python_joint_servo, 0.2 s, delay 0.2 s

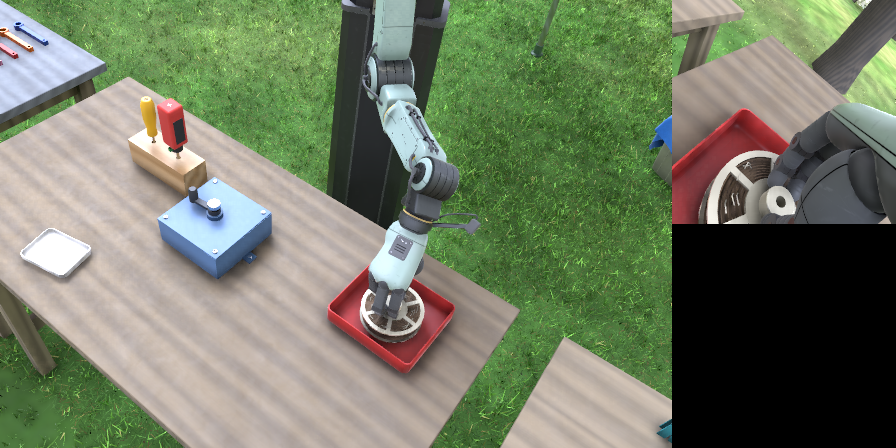R joints -23 6 93 -25 -72 45, 589 145 61, 0 1 -100, 94 -34 0, 23, tips 20 35 148, 31 76 150, 8 76 150, -14 51 67. Torso joints 783. Camera 1288 113 1021, -67 -10 -74, -22 97 7
arm.servo_j([-0.408, 0.099, 1.624, -0.442, -1.250, 0.792])
arm.gripper.move(0.023)
arm.move_thumb(0.020, 0.035, 0.148)
arm.move_index(0.031, 0.076, 0.150)
arm.move_middle(0.008, 0.076, 0.150)
arm.move_ring(-0.014, 0.051, 0.067)
torso.move(0.783)

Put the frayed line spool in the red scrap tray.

arm.servo_j([-0.407, 0.099, 1.606, -0.444, -1.234, 0.799])
arm.gripper.move(0.025)
arm.move_thumb(0.020, 0.033, 0.148)
arm.move_index(0.031, 0.077, 0.150)
arm.move_middle(0.008, 0.077, 0.150)
